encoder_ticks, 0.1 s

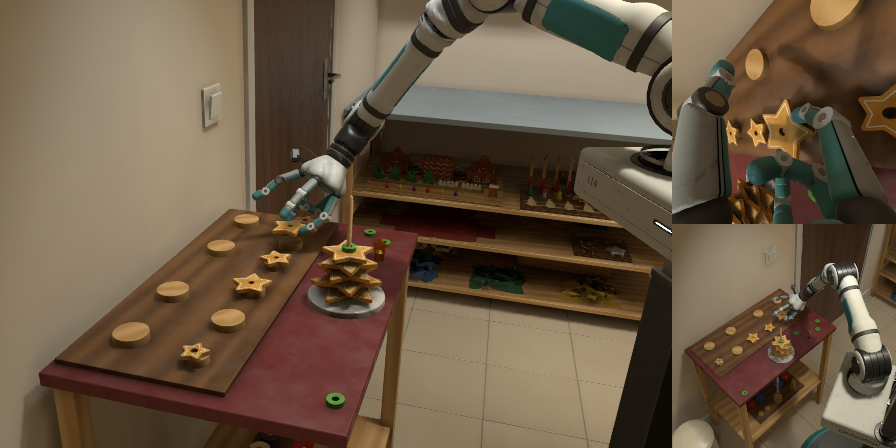R joints 53 62 78 -121 -49 -88, 582 -419 69, 58 29 -76, -81 25 -53, 80, tips 0 -93 146, 29 -11 150, -12 -17 93, -19 23 149, -86 -28 147. Torso joints 793. Base. Camera 684 790 566, -14 -91 -38, -99 14 4
2649,2759,2937,671,1495,1046,80,0,-93,146,29,-11,150,-12,-17,93,-19,23,149,-86,-28,147,793,0,0,2048

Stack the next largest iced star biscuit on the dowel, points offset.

2648,2753,2944,672,1496,1047,65,0,-93,146,17,-4,146,-12,-17,93,-10,14,145,-85,-28,147,793,0,0,2048
